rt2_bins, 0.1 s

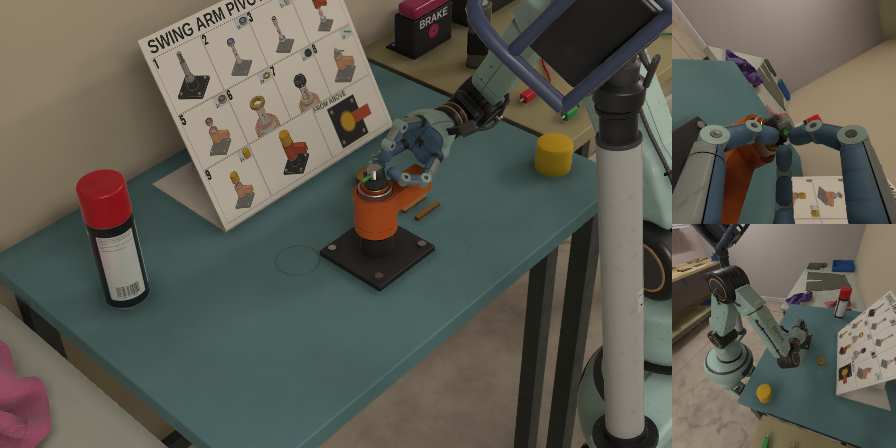R 382 164 161, -1 100 0, 87 1 50, 13, tips 0 -15 133, 13 7 132, -13 7 132. Base. Camera -505 1112 1104, 56 -53 -63, -72 -70 -5

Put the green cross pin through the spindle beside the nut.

0 128 124 130 120 128 128 150 128 123 132 134 132 133 122 131 133 128 128 128
